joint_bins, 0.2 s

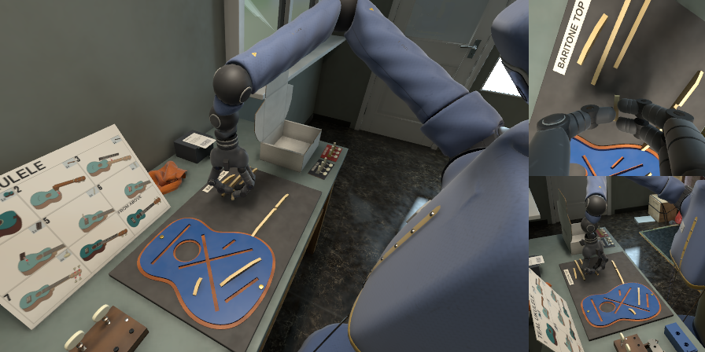R joints 118 13 -111 112 -69 24 -29, 625 60 67, -7 -4 -100, -80 -59 8, 1, tips 0 -13 159, 15 10 161, -15 10 160. Torso joints 509. Base. Camera 171 483 625, 49 -62 -62, -76 -65 6

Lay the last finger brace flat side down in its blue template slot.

122 120 139 132 128 127 183 0 128 128 128 128 128 128 128 128 128 128 128 128 128
